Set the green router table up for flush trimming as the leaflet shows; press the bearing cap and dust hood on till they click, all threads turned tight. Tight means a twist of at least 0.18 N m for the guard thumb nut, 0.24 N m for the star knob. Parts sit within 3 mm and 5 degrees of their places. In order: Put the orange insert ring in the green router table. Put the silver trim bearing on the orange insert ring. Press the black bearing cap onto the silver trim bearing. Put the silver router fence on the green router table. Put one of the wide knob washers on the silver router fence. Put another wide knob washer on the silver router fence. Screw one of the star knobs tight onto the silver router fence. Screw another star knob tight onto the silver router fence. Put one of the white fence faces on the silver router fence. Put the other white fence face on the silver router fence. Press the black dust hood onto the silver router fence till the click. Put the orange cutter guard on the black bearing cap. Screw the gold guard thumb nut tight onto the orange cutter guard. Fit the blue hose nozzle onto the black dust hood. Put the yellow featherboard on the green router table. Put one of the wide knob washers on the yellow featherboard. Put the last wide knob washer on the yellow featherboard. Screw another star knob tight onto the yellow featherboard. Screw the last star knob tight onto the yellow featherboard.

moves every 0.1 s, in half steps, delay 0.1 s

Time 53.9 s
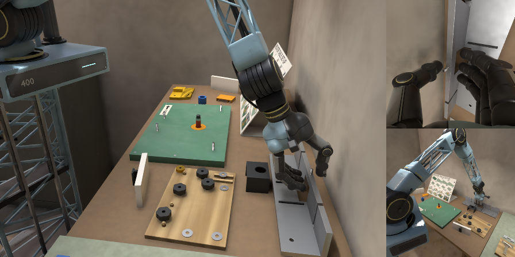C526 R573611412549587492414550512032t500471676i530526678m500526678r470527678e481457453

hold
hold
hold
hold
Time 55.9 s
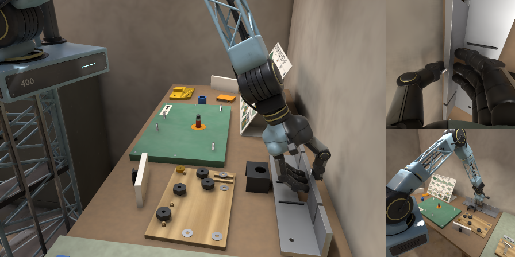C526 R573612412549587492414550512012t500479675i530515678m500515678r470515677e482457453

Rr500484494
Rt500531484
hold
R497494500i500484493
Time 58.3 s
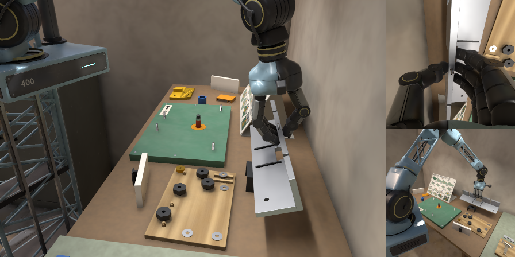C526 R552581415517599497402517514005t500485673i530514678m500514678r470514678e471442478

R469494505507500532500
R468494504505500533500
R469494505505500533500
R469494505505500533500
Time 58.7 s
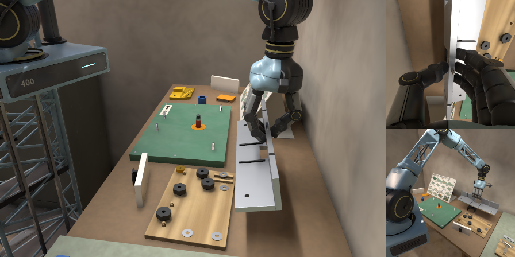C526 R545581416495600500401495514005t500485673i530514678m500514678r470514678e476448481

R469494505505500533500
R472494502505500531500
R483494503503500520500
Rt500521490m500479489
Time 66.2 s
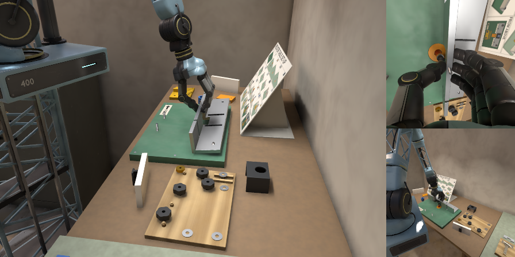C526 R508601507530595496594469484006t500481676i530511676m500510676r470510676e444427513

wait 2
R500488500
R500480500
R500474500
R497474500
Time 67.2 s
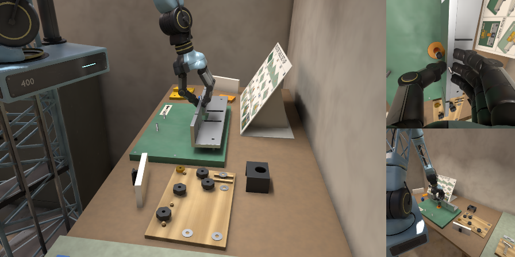C526 R508595507530595495594470484006t500481676i530511676m500510677r470511676e441423509

hold
hold
hold
Rt500526488r500487494
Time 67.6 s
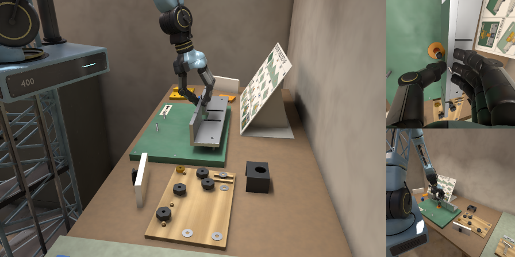C526 R508595507530595495594470484006t500481676i530511677m500510677r470511676e440423509

hold
hold
R500492500500500500500
R500492500499500502500
R503494500498498503500
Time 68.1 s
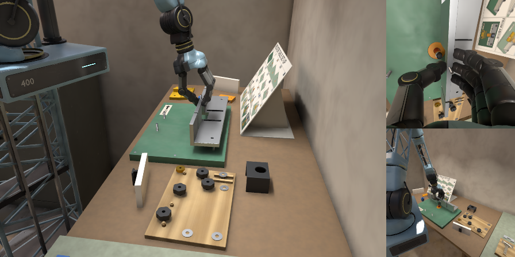C526 R508595507529596495594471484007t500481676i530511677m500510677r470511676e440423509

R503496500498498503500
R501500498499498502500
R498502499
R498504499
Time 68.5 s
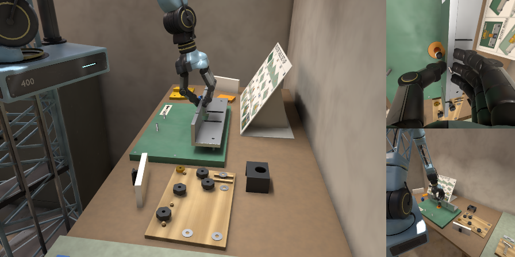C526 R508596507526596494595473486006t500481676i530511677m500510677r470511676e442423507

R498504499
R498506499
R497504500
R499504502
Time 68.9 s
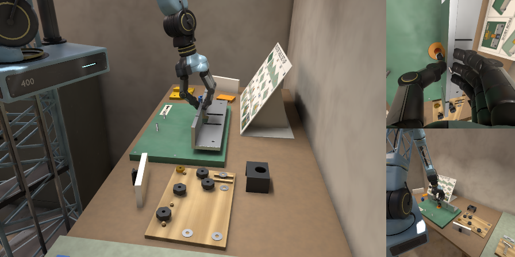C526 R508599507526596494595473486006t500481676i530511677m500510677r470511676e444425508

R500504500498500499500
R498504499
R498504499
R498504499
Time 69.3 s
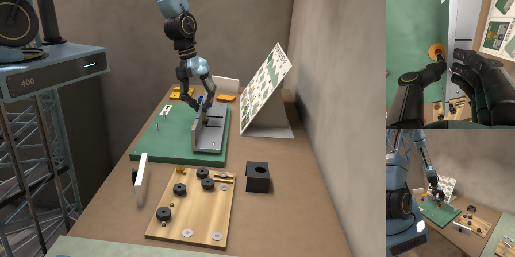C526 R508601507526596494595473486006t500481676i530511677m500510677r470511676e446427510

R498504499
R499504502
R497504500
R498500499
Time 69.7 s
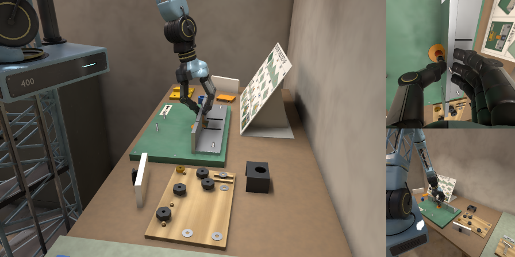C526 R509604507526596494595473486006t500481676i530511677m500510677r470511676e447429511

R498498499
hold
hold
R498494499t500527487i500487493m500482491r500487494
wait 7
R498500499500500500500t500519492i500490496m500487494r500491497
Rt500506498i500497499m500496498r500497499
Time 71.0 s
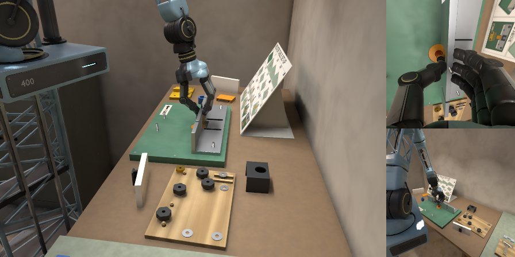C526 R508604507526596494595473486006t500481675i530511676m500511677r470511676e447429512

Rt500499500i500501500m500501500r500501500
hold
R500500500t500499500
Rt500499500i500501500m500500499r500500499
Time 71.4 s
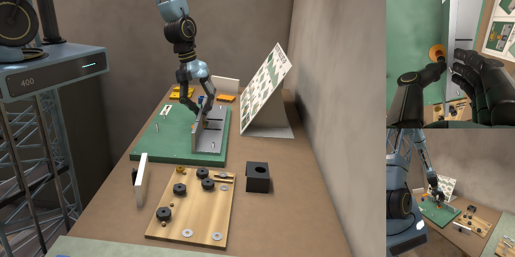C526 R508604507526596493595473486010t500479676i530513677m500513677r470513677e447429512

Rt500497500i500503500m500503500r500503500
Rt500497500m500503500
Rt500497500r500503500
Rt500499500i500503500m500503500r500503500
R498498499i500504501m500505501r500504501
R498496499t500501500i500504501
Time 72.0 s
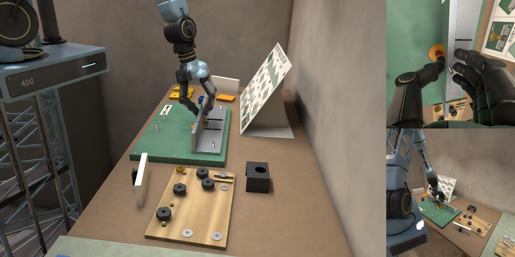C526 R508604507526596494595473486017t500476676i530516677m500516677r470516676e447429512

R501494498i500503501r500503501
R501488498m500502500r500502501
R500484500
R500482500i500501500m500501500
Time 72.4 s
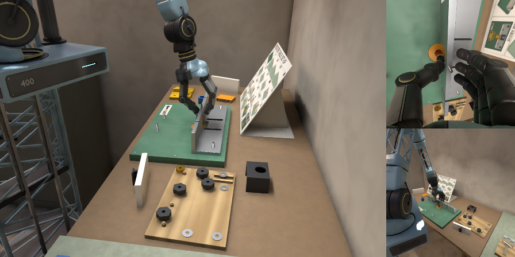C526 R508603507526596493595473486020t500476676i530520678m500520678r470520677e447428511

R500482500r500501500
hold
hold
hold
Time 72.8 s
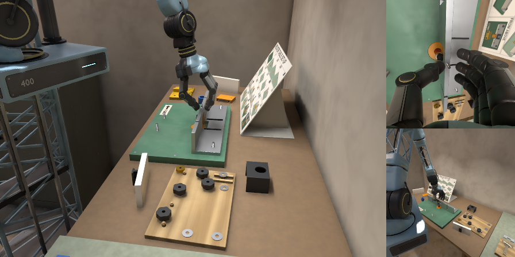C526 R508599507526596494595473486021t500477676i530521678m500521678r470521678e444426509

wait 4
R500500500
hold
hold
Rt500499501i500502501m500501501r500501501
Rt500489505i500519505m500512504r500518505
Rt500465507i500555504m500535506r500555504
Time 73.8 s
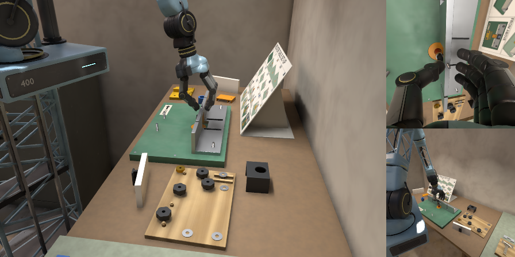C526 R508600507526596494595473486022t500476676i530522678m500522678r470522678e445426509

Rt500448504i500585489m500553503r500585489
Rt500442497i500577480m500556497r500577480
Rt500460494i500546481m500539494r500546481
Rt500476493i500519488r500518489
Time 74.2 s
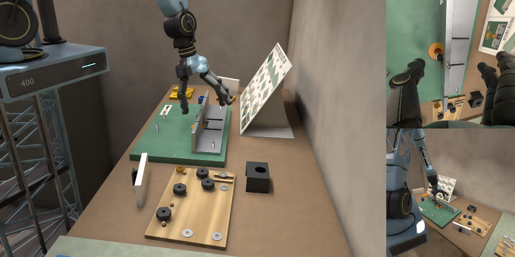C526 R509600507526596494595473486130t500424682i530606671m500578682r470606671e445426509

Rt500488495i500513490r500514489
Rt500494498i500510491m500503499
R498500496t500499498m500499499
R497496480502500501500t500504499i500502498m500495499
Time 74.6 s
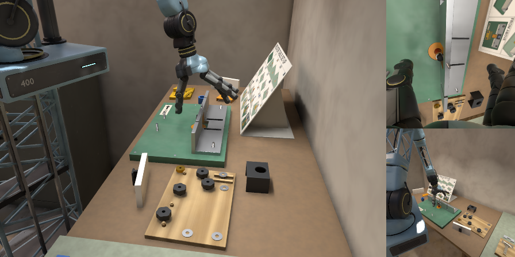C526 R508600507526596494595473486152t500408676i530623659m500590679r470623658e445426509

R496492458500498503500t500508500m500492500
R495494432502496504500t500509500m500491500
R491498417502494504500t500511500m500490500
R491500410501494506500t500509500m500489500e517490411
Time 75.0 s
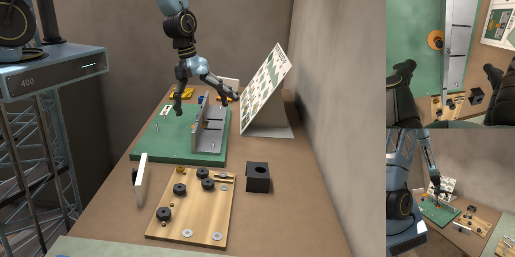C526 R508599497525597495596475488140t500417676i530622660m500580679r470624657e446424501

R490500411501494506500t500507499m500490499e514492412
R491500413503494507500t500506499m500490499e513494411
R493500411503494507500t500506500m500489500
R492500405501494506500t500507500m500489500
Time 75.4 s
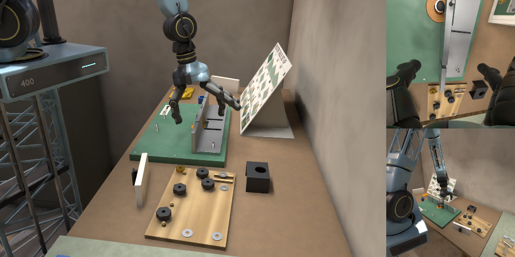C526 R506599479521598496597479492117t500426676i530622660m500567678r470624657e450423484

R491500400501494506500t500508500m500488500e501498407
R490498401501494506500t500509500m500488500e497500412
R490500401501494506500t500509500m500488500e495502415
R490500394501494506500t500509500m500489496e492504418
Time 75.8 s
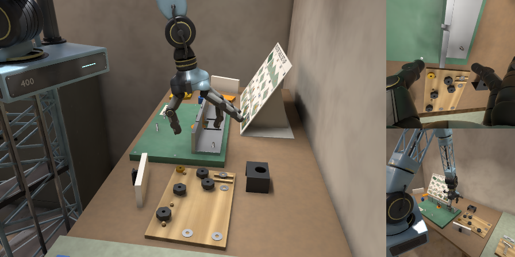C526 R504599458517599498598483497095t500434676i530622660m500553678r470624657e451422465

R491500390503492507500t500509500m500488490e491506420
R489500389501492508500t500509500m500489486e490508419
R489500389500492507500t500509500m500490486e487510419
R487500387500494507500t500509499m500490491e484512422
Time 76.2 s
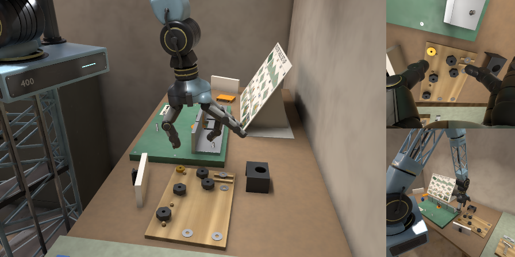C526 R502599435512599500599488502070t500444676i530622660m500537666r470624657e449423447

R487500387500494507500t500510495m500490496e484514427
R489502389501492506500t500511489m500491499e486516431
R489504389501492506500t500511485m500495500e488518435
R489506389500494507500t500511486m500496500e491522434
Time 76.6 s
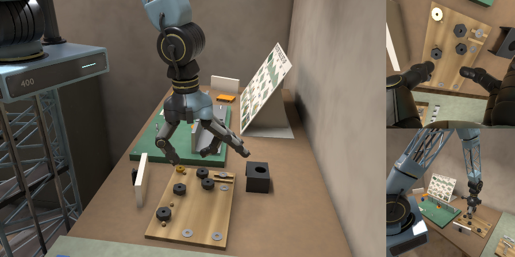C526 R500599411507600501599493508046t500457670i530622660m500526660r470624657e446426431

R491514390498494506500t500510491m500498500
R491526393498494506500t500508496
R490542401498494506500t500506499
R492560415499494504500t500505500
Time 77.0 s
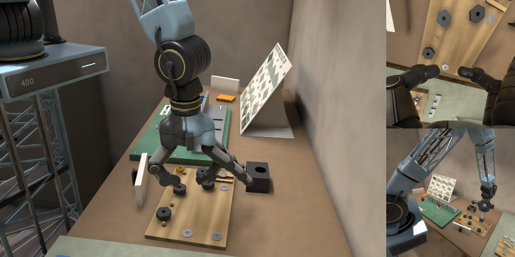C526 R498603388502600501599498513032t500468657i530622660m500524660r470624657e445432416

R496568438498496503500
R496564465499498502500t500504499i500502498m500496498r500498502
R498546489t500500501i500503497m500500499r500501500
R500524497t500499500m500499500
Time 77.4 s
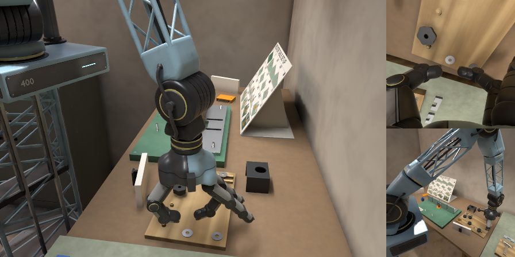C526 R497617377499600501599500515026t500473657i530622660m500522659r470624657e450444405

R500508500t500501501i500504496m500502501
Rt500502500i500505496
hold
Ri500503497
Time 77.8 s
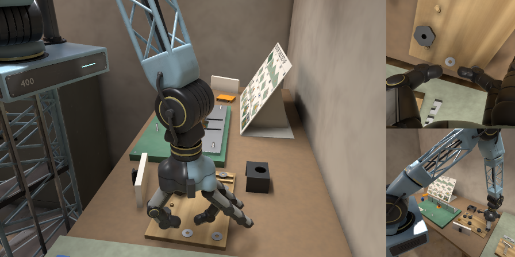C526 R497619376500600501599500515027t500473658i530623658m500523660r470624658e451447404

hold
R500506500
R500516500
R502526501
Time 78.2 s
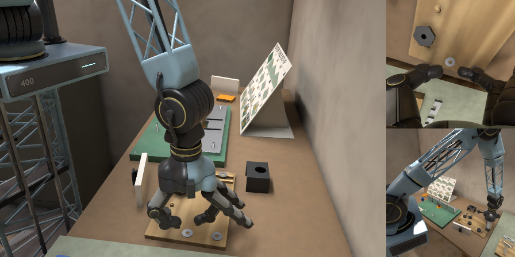C526 R497619376500600500599500515026t500474658i530625657m500523660r470624658e452447404

R502532501498498499500
R499528502
R499520502
R500510500
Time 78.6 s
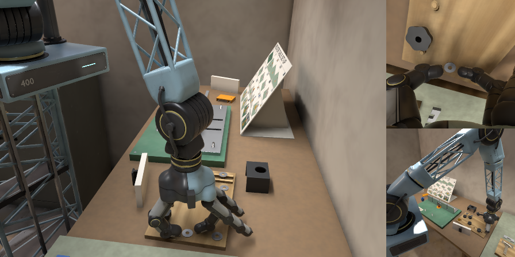C526 R497626377500600500599500516026t500474658i530625657m500523660r470624658e454451403

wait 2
Rt500502501m500497501
Rt500504501m500496501
R502502501
Rt500504500m500495500
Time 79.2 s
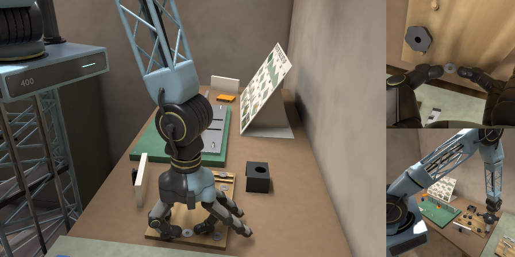C526 R497626377500600500599500516023t500475657i530625657m500522660r470624658e455452403

Rt500503500m500495500
R499500502t500503500m500495500
Rt500499500m500499500
R500502500t500500499i500498502m500498499r500499500
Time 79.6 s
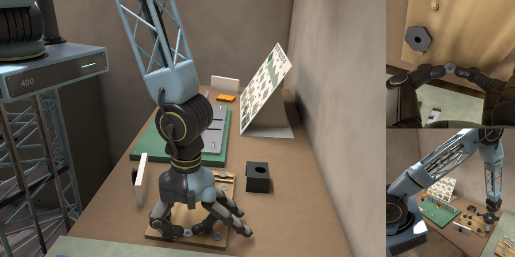C526 R497626377500600500599500516015t500479658i530625657m500517660r470624658e455451403

Rt500501499i500493506m500495498r500496504
Rm500496498r500493506
Rt500503499i500492506m500495498r500493505
Ri500492506r500493505
